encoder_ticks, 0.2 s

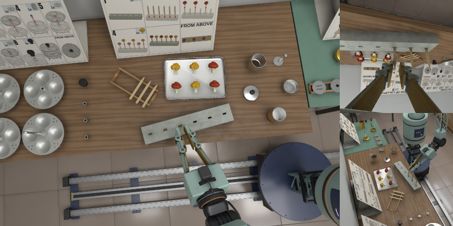R joints 6 49 122 74 -57 -1, 738 -349 950, 22 -84 -50, 98 17 14, 19. Torso joints 157. Base. Camera 789 -314 1807, -1 -13 -99, -99 10 0
2116,2605,3437,2896,1400,2037,19,157,0,0,2048

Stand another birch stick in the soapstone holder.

2148,2553,3445,2868,1496,2079,19,157,0,0,2048
